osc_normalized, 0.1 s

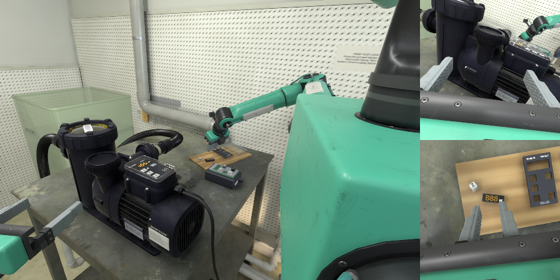R 439 -619 99, 33 -35 -88, -57 -81 11, 28. L 579 65 241, 14 -99 -7, -98 -15 10, 110. Base. Camera 197 288 534, 25 -89 -39, -96 -29 5

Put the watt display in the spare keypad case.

[0.023, -0.043, -0.068, 0.002, -0.078, -0.112, 0.50, 0.000, 0.000, 0.000, 0.000, 0.000, 0.000, -1.00, 0.000, 0.000, 0.000]
